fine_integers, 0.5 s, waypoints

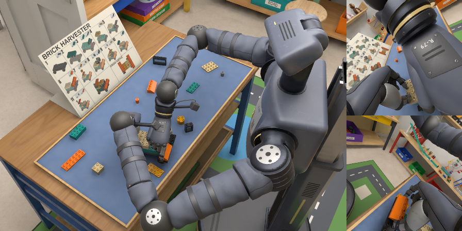R 408 83 822, 0 -1 -100, 0 100 -1, 40, tips 15 8 124, 15 80 125, 6 45 62, -10 43 56, -22 41 51. L 522 52 838, 1 0 -100, -18 98 0, 8, tips 15 -31 125, 15 -63 125, 7 -44 74, -10 -41 66, -21 -39 59. Base. Camera 191 772 1859, 17 -63 -76, -97 -25 0
40764,8286,82222,-12,31415,-119,3990,1545,754,12419,1548,8008,12525,615,4479,6232,-1026,4295,5617,-2172,4138,5111,52236,5179,83820,-2844,31156,19,751,1515,-3095,12477,1550,-6322,12549,663,-4370,7375,-970,-4066,6599,-2097,-3933,5945,0,0,0

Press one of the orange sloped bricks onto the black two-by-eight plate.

41134,8252,81570,-10,31427,-119,2498,1721,3103,12181,1739,5832,12132,613,4482,6223,-1063,4252,5561,-2094,4049,5189,52168,5160,83304,-2850,31238,-1,759,1655,-3084,12503,1539,-6303,12549,658,-4364,7354,-973,-4066,6610,-2071,-3936,5948,1,1,-1
